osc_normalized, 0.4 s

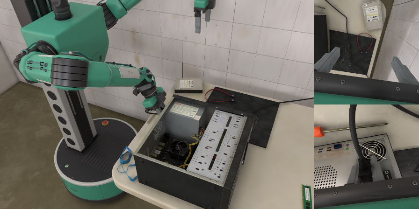R 567 -69 93, 49 1 -87, -2 100 0, 19. L 610 246 386, 0 0 -100, 0 100 0, 110. Camera 975 -825 915, -38 65 -66, 89 46 -7

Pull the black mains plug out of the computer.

[-0.006, 0.000, -0.008, 0.000, -0.134, 0.000, 1.00, 0.000, 0.000, 0.000, 0.000, 0.000, 0.000, -1.00]
